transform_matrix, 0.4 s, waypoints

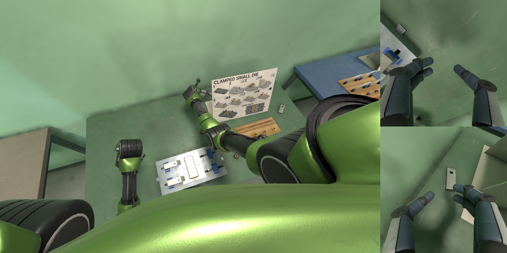R 722 -288 52, 26 -76 -59, -84 -48 25, 36, tips 0 -27 145, 12 26 147, -12 26 146. L 338 219 129, -1 0 -100, 65 76 -1, 40, tips 0 29 146, 12 -28 147, -12 -28 147. Base. Camera 93 -15 855, 42 -11 -90, -25 -97 0
right matrix: 0.475 -0.841 0.258 0.722 -0.432 -0.479 -0.764 -0.288 0.767 0.252 -0.591 0.052; gripper: 0.036; thumb: 0.000 -0.027 0.145; index: 0.012 0.026 0.147; middle: -0.012 0.026 0.146
left matrix: -0.764 0.646 -0.007 0.338 0.646 0.764 -0.004 0.219 0.003 -0.007 -1.000 0.129; gripper: 0.040; thumb: 0.000 0.029 0.146; index: 0.012 -0.028 0.147; middle: -0.012 -0.028 0.147
base: 0.000 0.000 0.000

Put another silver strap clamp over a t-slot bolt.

right matrix: 0.458 -0.855 0.244 0.721 -0.443 -0.458 -0.771 -0.336 0.771 0.245 -0.588 0.036; index: 0.012 0.026 0.146; middle: -0.012 0.025 0.146
left matrix: -0.764 0.646 -0.007 0.337 0.646 0.764 -0.002 0.219 0.004 -0.006 -1.000 0.129; index: 0.012 -0.028 0.146
